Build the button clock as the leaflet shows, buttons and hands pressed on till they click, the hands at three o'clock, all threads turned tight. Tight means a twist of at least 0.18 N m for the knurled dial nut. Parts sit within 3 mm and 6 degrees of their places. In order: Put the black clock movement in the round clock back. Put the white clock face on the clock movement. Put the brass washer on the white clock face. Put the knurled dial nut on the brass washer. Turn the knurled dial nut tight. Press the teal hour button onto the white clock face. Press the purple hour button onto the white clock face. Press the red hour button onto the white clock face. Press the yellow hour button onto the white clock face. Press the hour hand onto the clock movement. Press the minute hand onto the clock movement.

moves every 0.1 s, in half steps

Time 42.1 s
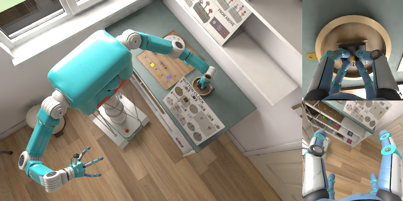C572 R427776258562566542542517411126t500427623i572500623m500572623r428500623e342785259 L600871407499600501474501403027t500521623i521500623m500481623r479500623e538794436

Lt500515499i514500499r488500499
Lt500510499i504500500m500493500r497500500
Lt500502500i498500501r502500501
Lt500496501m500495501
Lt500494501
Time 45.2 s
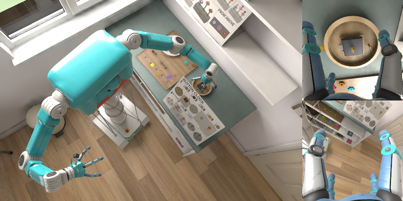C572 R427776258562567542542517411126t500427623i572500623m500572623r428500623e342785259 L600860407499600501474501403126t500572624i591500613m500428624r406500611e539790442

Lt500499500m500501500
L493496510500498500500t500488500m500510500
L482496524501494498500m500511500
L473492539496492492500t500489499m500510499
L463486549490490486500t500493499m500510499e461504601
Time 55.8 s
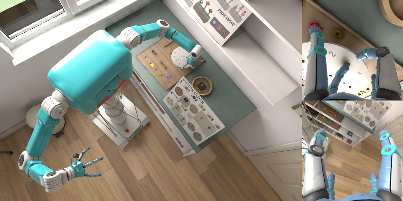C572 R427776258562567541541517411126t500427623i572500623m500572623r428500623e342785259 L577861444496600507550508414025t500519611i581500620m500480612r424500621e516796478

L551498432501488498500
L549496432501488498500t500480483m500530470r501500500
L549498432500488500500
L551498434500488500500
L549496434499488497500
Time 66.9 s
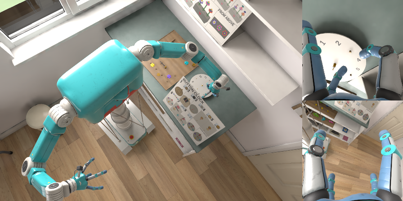C572 R432776244565567537534517408126t500427623i572500623m500572623r428500623e348785252 L612861390496600505559506420038t500526611i592500612m500474611r404500609e559785428

L500498500e486528497
Le485532494
Le485530492
L500498502500500498500e486530490
L500498502e484532490
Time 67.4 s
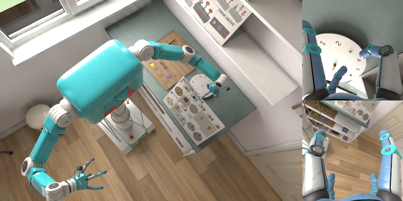C572 R432775244565567537534517408126t500427623i572500623m500572623r428500623e348785252 L612861390496600505559506420038t500526611i592500612m500474611r404500609e555793427

Le485530486
Le489524487
hold
hold
hold
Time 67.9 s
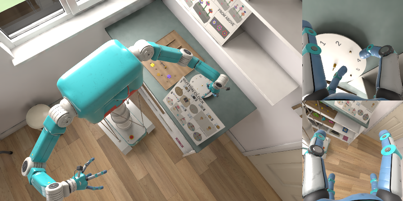C572 R432776244565567537534517408126t500427623i572500623m500572623r428500623e348785252 L612861390496600505559506420038t500526611i592500612m500474611r404500609e553798424

L484496508500502500500t500498500m500502499
L465496516t500493497i502500498m500510495r503500502
L445496532499506496500t500497499i504500497m500504498r500500501
L435492548501508488500t500493497i502500498m500511495r503500503e449518595
L440480570504508474500t500500501i504500496m500500501r498500499e438504613
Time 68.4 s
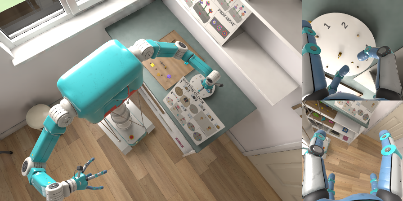C572 R433776244565567537534517408126t500427623i572500623m500572623r428500623e348785251 L600860399503600506555503417024t500520609i592500612m500482607r405500610e545801440

L453470585509506463500t500496499i501500499m500507498r503500503e432484620
L460464591513506464500t500503502i504500496m500494504r498500498e437468610
L462462592513508470500e440462595
L453466585515508479500r498500498
L440472580515506489500r497500498
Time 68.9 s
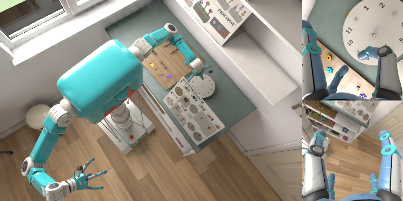C572 R432776244565567537534517408126t500427623i572500623m500572623r428500623e348785251 L588851423532594516549498413031t500522611i592500612m500478611r406500610e528793468

L426480569513504499500
L412490557510504502500r498500498
L405498543507504504500
L400502532507504506500
L398508523507504506500e438490526
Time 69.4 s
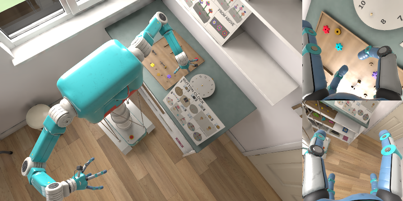C572 R432775244565567537534517408126t500427623i572500623m500572623r428500623e348785251 L563849436530593522545506411032t500523611i592500612m500478611r404500608e511783482

L398516515504502507500
L398522504502502511500
L400524497499504514500
L402528489491504520500
L405534485484502525500
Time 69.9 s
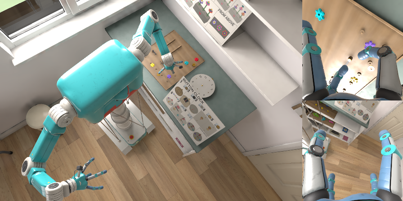C572 R432776244565567537534517408126t500427623i572500623m500572623r428500623e348785251 L535857435518597518542509410032t500523611i592500612m500478611r404500608e496782487

L407538484477502525500
L413542483476504525500
L431544490479502520500
L454538495485502513500
L478522499492502506500
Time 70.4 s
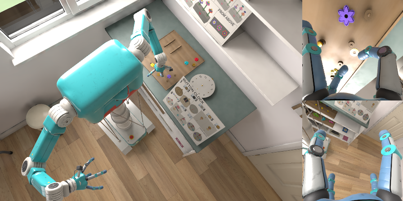C572 R432775244565566537534517408126t500427623i572500623m500572623r428500623e348785251 L516868432501600500538500408032t500523611i592500612m500478611r404500608e485782488

hold
L500498500
hold
L500500500
L496512499
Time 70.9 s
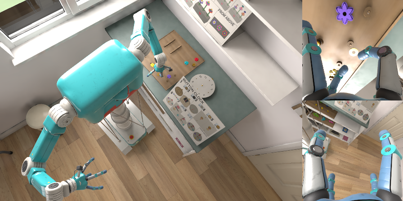C572 R432775244565566537534517408126t500427623i572500623m500572623r428500623e348785252 L515869432500600500538500408032t500523611i592500612m500478611r404500608e484782488

L494524499
L496528499
L498528500
L500524500500498502500
L500518500
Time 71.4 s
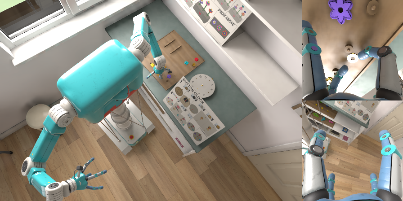C572 R432775244565566537534517408126t500427623i572500623m500572623r428500623e348785252 L515877431499600500539500408032t500523611i592500612m500478611r404500608e483787486

L500512500500500500500
L500508500
hold
Li504500496
hold
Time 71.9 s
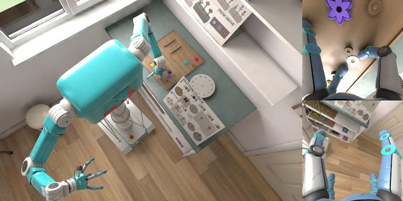C572 R432776244565566537534517408126t500427623i572500623m500572623r428500623e348785252 L515878431500600500539500408032t500523611i593500611m500478611r404500608e483788485

Li505500495
Lt500496501i504500496m500504501
Lt500495500i503500497
Lm500505500
Lt500496500m500505500
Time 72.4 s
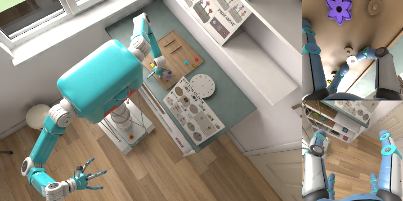C572 R432776244565566537534517408126t500427623i572500623m500572623r428500623e348785252 L515878431500600500539500408024t500518611i593500611m500481611r404500608e483788485

Lt500497500m500505500
Lt500497500m500504500
Lt500496500m500505500
Lt500501500m500501500
Lt500499499i502500498m500504498r502500502
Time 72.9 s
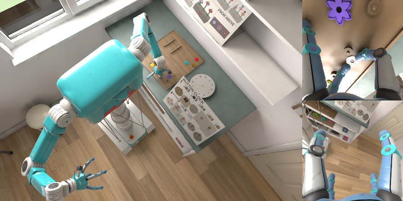C572 R432776244565566537534517408126t500427623i572500623m500572623r428500623e348785252 L515878431500600500539500408018t500516611i593500611m500484611r404500608e483788485

Lt500498497i499500501m500506496r505500504
Lt500497498i497500503m500505497
Li496500503m500505497r505500504
Li495500504r505500504
Li495500504r505500504
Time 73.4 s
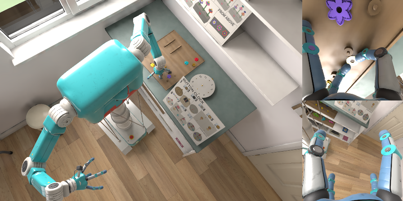C572 R432776244565566537534517408126t500427623i572500623m500572623r428500623e348785252 L515878431500600500539500408018t500516610i592500612m500485610r410500614e483788485

Li495500504r506500504
Lr506500504
L500488500
L500472500i495500504r504500503
L502454500500498502500
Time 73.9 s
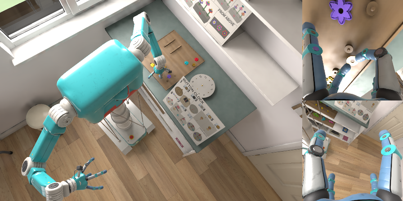C572 R432775244565567537534517408126t500427623i572500623m500572623r428500623e348785252 L515874431500600500539500408018t500516611i588500616m500485610r417500618e483787486

L508438500500496500500
L530430505503486497500r499500499
L557432512504478493500r497500498
L580456519503472488500
L597480523501466486500r500500499
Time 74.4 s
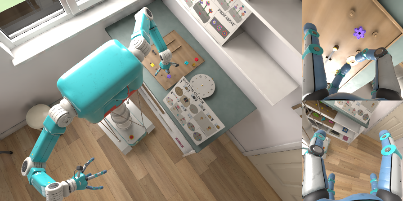C572 R432775244565566537534517408126t500427623i572500623m500572623r428500623e348785252 L529860434506600503556499417018t500516611i587500616m500485610r415500618e487780489

L606494521499464487500
L607496515498466491500
L608496505497466495500m500505498r504500502
L608498497495466497500
L608498487495468497500
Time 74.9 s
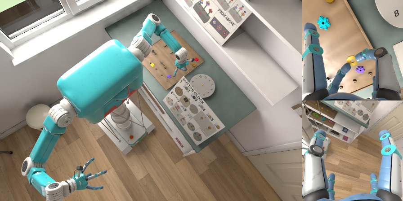C572 R432775244565566537534517408126t500427623i572500623m500572623r428500623e348785252 L559859436511599502580492440017t500516611i587500616m500485611r420500619e500788483

L604496478494468499500
L600496462494468501500
L594496450494468501500
L587496436495470503500
L577498426496472507500
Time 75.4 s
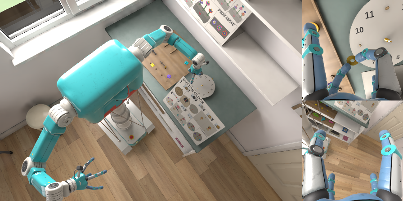C572 R432775244565566536534517408126t500427623i572500623m500572623r428500623e348785252 L586859423509600500594492467017t500516611i587500616m500485611r421500620e522798469

L570502420499474512500e580532408
L566510421501476513500
L552522438500480510500
L534530461501486506500
L515520481
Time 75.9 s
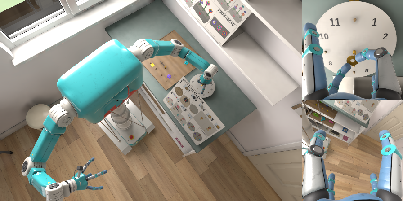C572 R433776244565567537534517408126t500427623i572500623m500572623r428500623e348785252 L599865407499600501599501485017t500516611i587500616m500485611r421500620e539804446

L503504495500498500500
hold
hold
L500500500499500496500
L500502500
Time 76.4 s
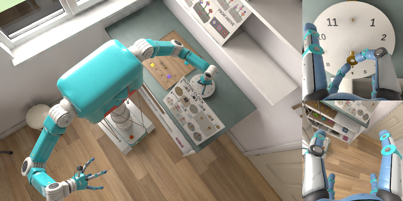C572 R432776244565567537534517408126t500427623i572500623m500572623r428500623e348785252 L600865406501600501599500485017t500516611i587500616m500485611r421500620e539804445

L498508501499500498500
L498516501
L500516502
L500510500
L500504500
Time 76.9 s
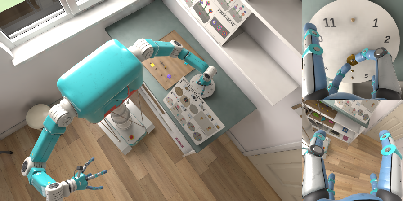C572 R432776244565567537534517408126t500427623i572500623m500572623r428500623e348785252 L600869407501600500599499485017t500516611i587500616m500485611r421500620e538806445

hold
hold
L498498501t500497499m500505497
L496500501502500499500t500498499i501500499m500504497r498500499
L498502500i502500499m500503498r496500498
L498504500500500500500t500498499i503500498r495500497
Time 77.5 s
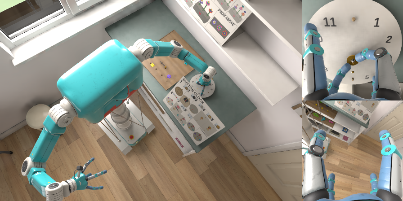C572 R432776244565567537534517408126t500427623i572500623m500572623r428500623e348785252 L599870407502600501599498485017t500516611i587500616m500485611r419500619e538806444

L500506500i504500497m500502499r494500497
L500510502i504500497r495500497
L500508500t500499499r495500497
L500504500i503500498
Lr497500498
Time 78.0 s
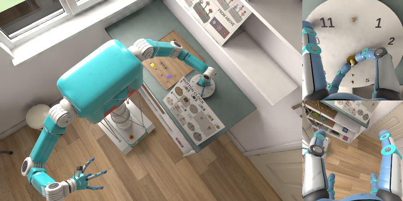C572 R432776244565567537534517408126t500427623i572500623m500572623r428500623e348785252 L599872407502600501599499485017t500516611i591500613m500485611r412500615e538806444

Li502500498r498500498
hold
Lt500499500r498500499
Lm500501499r499500499
Li502500499m500501500r501500500
Lt500501500i501500499m500499500r501500501
Lt500503499m500497500r499500499
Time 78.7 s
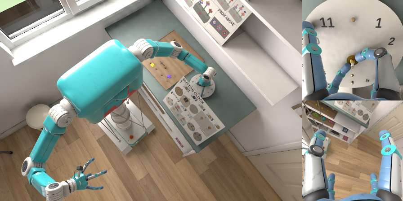C572 R432776244565567537534517408126t500427623i572500623m500572623r428500623e348785252 L599872406502600501599499485017t500516611i590500614m500485611r411500615e538806444

Lt500504500m500496500r499500499
Lt500505500m500495500
Li503500498m500494500r497500498
Li504500497r491500492
Li504500496r492500493
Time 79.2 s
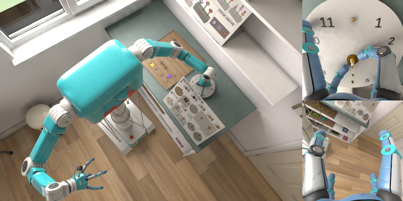C572 R432776244565566537534517408126t500427623i572500623m500572623r428500623e348785252 L599872407502600501599499485029t500522611i593500612m500479611r410500614e538806444

Li503500497r493500494
Lr494500495
Li503500497r497500497
L498494500t500503500m500497500
L498482501i503500497
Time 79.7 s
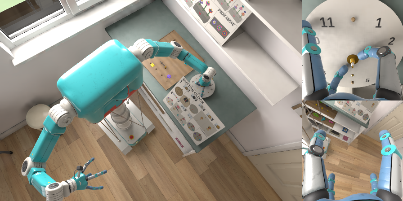C572 R432776244565567537534517408126t500427623i572500623m500572623r428500623e348785252 L599872406502600501599499485032t500522611i593500612m500477611r405500609e538806444

L499466504500498500500m500498500
L497448514499490498500e492492525
L493440529496480493500e480492540
L484458558493468488500i506500495r499500500e457494558
L480480584491458486500e439500566
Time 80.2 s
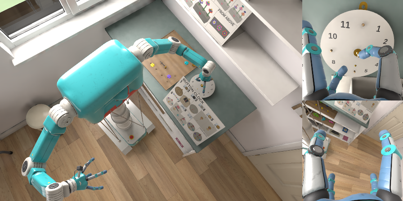C572 R433775243565567537534517408126t500427623i572500623m500572623r428500623e348785252 L598861413507600499600493500036t500525611i593500612m500475611r404500609e533804453

L477496595492454490500i503500497
L477502595495454497500i502500498
L475504595498456501500
L473508594499458504500i503500497
L472514592500460510500
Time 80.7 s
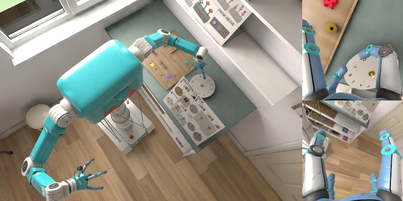C572 R432776244565566537534517408126t500427623i572500623m500572623r428500623e348785251 L591861440511599499590490542036t500525611i594500610m500475611r404500608e518804467

L471520586500462516500
L479528563500472516500i502500498e492506500
L487534536501484513500
L494522517
hold
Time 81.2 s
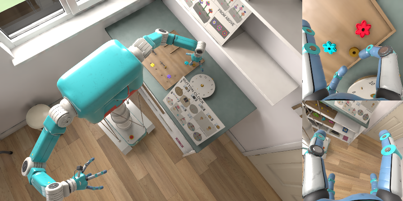C572 R432776244565567537534517408126t500427623i572500623m500572623r428500623e348785251 L586868454500600500579500561036t500525611i594500611m500475611r404500608e516804467

L498500501500500500500
Li502500498
L500500498
L505510497
L509522496
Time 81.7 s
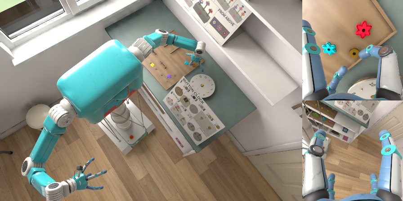C572 R432775244565567537534517408126t500427623i572500623m500572623r428500623e348785251 L586870454500600500579500561036t500525611i593500611m500475611r404500608e516805467

L505528497i502500498
L502528499
L500522500
L500516502i502500498
L500512500
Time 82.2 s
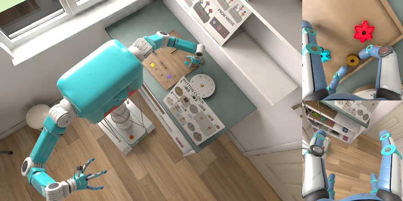C572 R432776244565566537534517408126t500427623i572500623m500572623r428500623e348785251 L587877454500600500579500561036t500525611i592500612m500475611r404500608e517807464

L500508500498498500500i502500498
Li502500498
Li503500497
Li504500497
Li504500496
Lt500496500i505500495m500504500
Lt500495500i503500497m500505500
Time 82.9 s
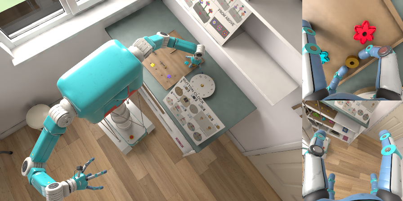C572 R432776244565566537534517408126t500427623i572500623m500572623r428500623e348785251 L587878454500600500579500562033t500523611i593500611m500477611r404500608e518807463

hold
Lt500496500m500505500
Lt500497500m500505500
Lt500497500m500505500
Lt500499500m500501500
Lt500499499m500503498r501500501
Lt500497497i499500500m500506496r505500504
